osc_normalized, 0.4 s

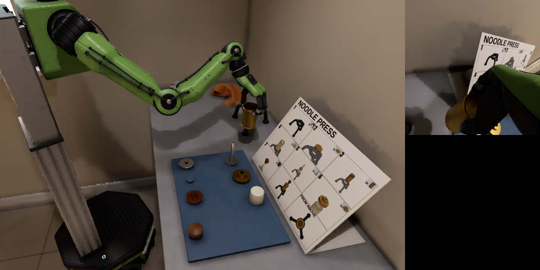R 560 -482 196, 1 6 -100, 28 -96 -6, 49, tips 15 12 125, 21 75 125, 3 77 126, -13 71 122. Base. Camera -129 -1072 701, 49 65 -58, 80 -60 0

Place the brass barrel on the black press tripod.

[0.285, 0.229, -0.019, 0.017, 0.025, 0.404, 0.29, 0.000, 0.000, 0.000, 0.000, 0.000, 0.000, 0.000, 0.000, 0.000, 0.000, 0.000, 0.000, 0.000, 0.000, 0.000]
